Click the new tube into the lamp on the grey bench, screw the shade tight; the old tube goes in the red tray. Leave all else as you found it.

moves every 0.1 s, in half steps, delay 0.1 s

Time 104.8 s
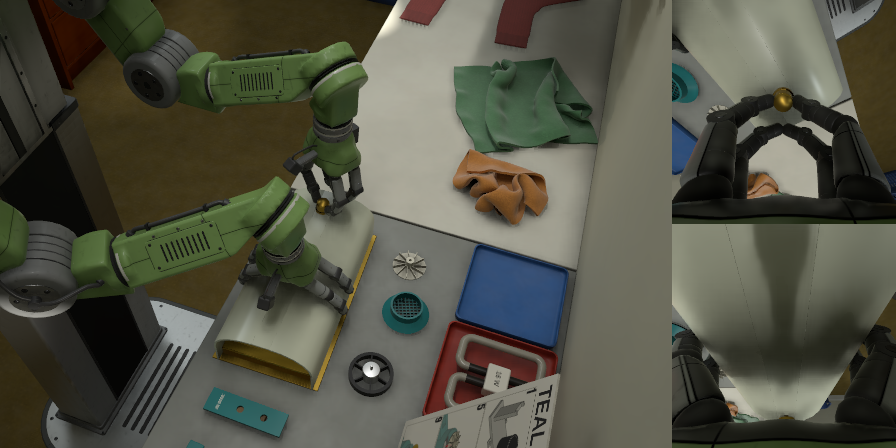C550 R490718400507597522405500531126t518415639i518584639m482582641r482417640e411668370 L504702434499600500453500588016t518515647i518482646m482492643r482506643e436658463

L498500482500620500500t500496498i500509497m500496501r500503501
L494500481498620499500t500495498m500498501r500502501
L491500481498620499500t500493498i500512496m500502500r500499500
L487500483498620499500t500491497i500515495m500506498r500495498
L485500487500620500500t500490496i500515494r500494497
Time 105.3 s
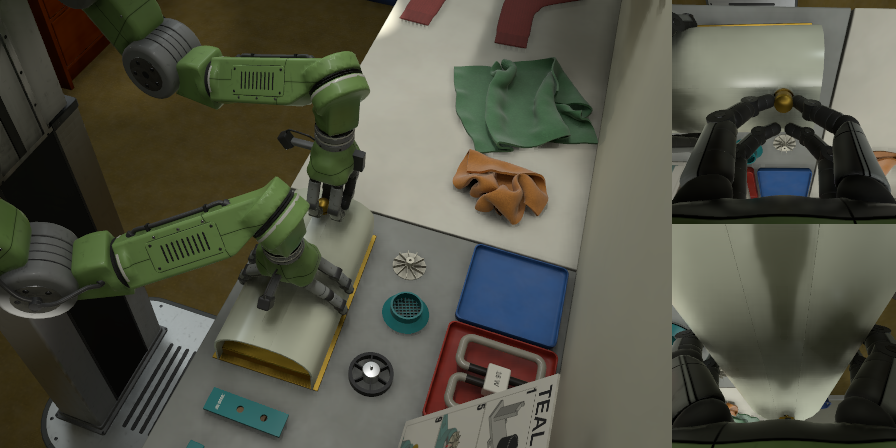C550 R490718400507597522405500531126t518415639i518584639m482582641r482417640e411669370 L504702429500600500554500584017t518516647i518483646m482491644r482508644e436653463

L483500490500620500500i500513495m500503498r500497498
L480500493500620500500t500492497i500511496m500500499r500499500
L478500496498620499500m500499500r500501500
L478500499498618499500
L479500505500618500500t500491497i500512496m500502500r500498500e483494510
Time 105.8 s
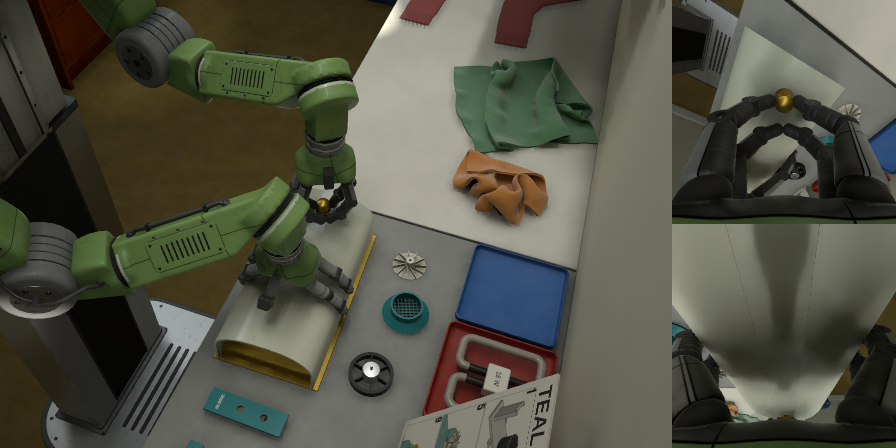C550 R490718400507597523405500531126t518415639i518584639m482582641r482417640e411669370 L500702427500600500600500495017t518516647i518484646m482492643r482507643e433649465

L480500508500620500500t500490496i500513495m500503499r500497499e483500510
L483500510500620500500t500489496i500514495m500504499r500496499e483504510
Re498494499 L485500514500620500500t500490496i500512495m500502499r500498499e484506508
L488500516500620500500t500491497i500512496m500501500r500499500e485508507
L491500516500618500500i500510496m500500499r500500499e488508506
